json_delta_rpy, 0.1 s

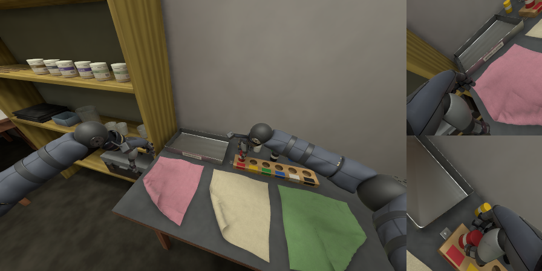R 644 -146 68, 0 0 -100, 100 2 0, 27, tips 15 25 124, 21 66 126, 4 68 126, -12 61 122, -28 63 109. L 511 283 123, 1 0 -100, -93 38 -1, 79, tips 15 1 125, 21 -94 126, 4 -94 125, -12 -95 122, -28 -95 107. Base. Camera 138 7 533, 81 6 -58, 8 -100 0

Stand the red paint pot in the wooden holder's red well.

{"right": {"position": {"x": 0.1, "y": 0.1, "z": -5.0}, "grip": 0.12}}
